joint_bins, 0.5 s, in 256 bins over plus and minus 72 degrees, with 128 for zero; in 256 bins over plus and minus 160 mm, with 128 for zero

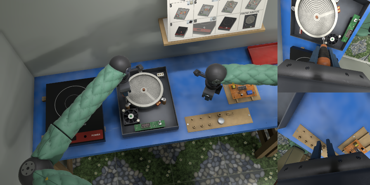R joints 65 43 -81 116 -111 90 23, 656 -119 117, 0 0 -100, 75 -66 0, 17. L joints 69 51 -74 107 78 -93 -39, 754 264 206, -1 0 -100, -100 4 0, 29. Torso joints 768. Base. Camera 105 317 1415, 46 -8 -89, -26 -96 -5

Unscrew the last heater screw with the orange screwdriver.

128 128 128 128 128 128 128 40 132 129 123 128 129 130 24 0 129 128 128 128
